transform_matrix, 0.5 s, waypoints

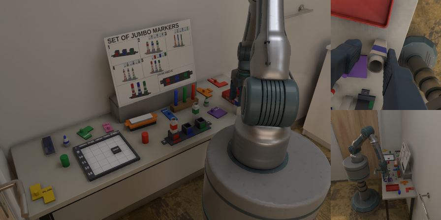R 319 -375 69, 0 0 -100, -97 26 0, 40. Base. Camera -233 610 784, 60 -56 -57, -70 -72 -2
matrix: -0.262 -0.965 -0.003 0.319 -0.965 0.262 0.000 -0.375 0.001 0.003 -1.000 0.069; gripper: 0.040
base: 0.000 0.000 0.000

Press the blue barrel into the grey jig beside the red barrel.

matrix: -0.262 -0.965 -0.001 0.319 -0.965 0.262 -0.003 -0.375 0.003 0.000 -1.000 0.064; gripper: 0.007
